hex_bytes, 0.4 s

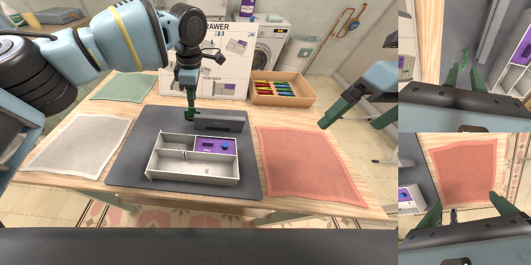R 334 214 196, -1 100 0, 100 1 0, 110. L -25 293 376, 1 100 0, -10 0 -99, 28. Base. Head 0 52. Camera 406, 0 78 62, 100 0 0

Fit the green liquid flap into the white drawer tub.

8008008008008008000007F27FC8908017FF7C7BEF800800800800800
